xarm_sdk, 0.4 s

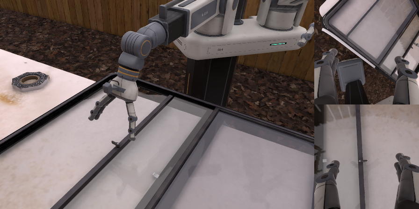R 429 -651 112, 28 -37 -89, -74 -67 5, 126, tips 0 -73 146, 12 74 147, -12 74 147. L 499 -50 327, 27 -34 -90, -18 -94 30, 126, tips 0 75 145, 12 -74 147, -12 -74 147. Camera 992 -687 588, -78 24 -58, 27 96 3
right.set_servo_cartesian([429.1, -651.5, 112.0, 176.7, -27.5, -46.4])
right.set_gripper_position(850)
right.move_thumb(0.0, -73.3, 146.4)
right.move_index(11.5, 73.9, 146.8)
right.move_middle(-11.5, 73.9, 146.8)
left.set_servo_cartesian([498.9, -50.1, 326.6, 161.4, -18.0, -4.8])
left.set_gripper_position(850)
left.move_thumb(0.0, 75.2, 145.4)
left.move_index(11.5, -74.1, 146.5)
left.move_middle(-11.5, -74.1, 146.5)

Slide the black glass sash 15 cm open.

right.set_servo_cartesian([400.7, -619.3, 167.2, 176.7, -27.5, -46.8])
right.move_thumb(0.0, -76.2, 145.0)
right.move_index(11.5, 74.4, 147.1)
right.move_middle(-11.5, 74.3, 147.1)
left.set_servo_cartesian([499.3, -49.8, 326.5, 161.3, -18.1, -4.9])
